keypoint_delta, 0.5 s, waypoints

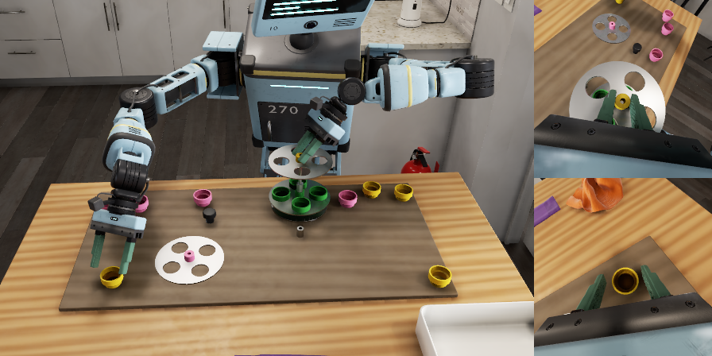R -364 851 882, -20 75 -63, -95 0 30, 62. L 82 743 1175, -61 75 -27, -41 -1 91, 25. Base. Camera 920, 0 57 82, 100 1 0

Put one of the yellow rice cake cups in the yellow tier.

R500500500 L500534500511501477490501523 B500500500
